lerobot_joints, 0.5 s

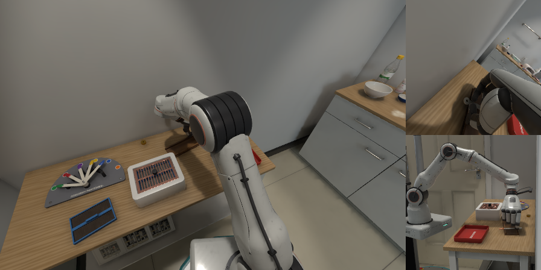R joints -26 35 88 -67 76 91, 686 149 12, 3 -4 -100, 46 -89 5, 0, tips 25 52 154, 27 80 156, 9 61 95, -14 57 86, -30 57 77. Torso joints 362. Base. Camera 23 153 671, 70 -4 -71, -6 -100 0
{"j1.pos": -26.5, "j2.pos": 35.2, "j3.pos": 88.0, "j4.pos": -66.7, "j5.pos": 76.0, "j6.pos": 91.0, "grip.pos": 0, "thumb_x.pos": 24.6, "thumb_y.pos": 52.3, "thumb_z.pos": 154.0, "index_x.pos": 26.7, "index_y.pos": 79.8, "index_z.pos": 156.4, "middle_x.pos": 9.1, "middle_y.pos": 61.1, "middle_z.pos": 95.4, "ring_x.pos": -13.5, "ring_y.pos": 57.1, "ring_z.pos": 85.6, "little_x.pos": -30.1, "little_y.pos": 57.5, "little_z.pos": 76.9, "t1.pos": 362.0, "forward.pos": 0.0, "left.pos": 0.0, "turn_left.pos": 0.0}

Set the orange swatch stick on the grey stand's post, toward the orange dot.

{"j1.pos": -26.7, "j2.pos": 32.3, "j3.pos": 88.1, "j4.pos": -66.7, "j5.pos": 77.5, "j6.pos": 87.4, "grip.pos": 0, "thumb_x.pos": 25.7, "thumb_y.pos": 61.3, "thumb_z.pos": 150.2, "index_x.pos": 27.7, "index_y.pos": 70.6, "index_z.pos": 152.4, "middle_x.pos": 9.1, "middle_y.pos": 62.2, "middle_z.pos": 89.7, "ring_x.pos": -14.1, "ring_y.pos": 58.7, "ring_z.pos": 80.0, "little_x.pos": -30.4, "little_y.pos": 59.3, "little_z.pos": 71.8, "t1.pos": 362.0, "forward.pos": -0.1, "left.pos": 0.1, "turn_left.pos": 0.0}
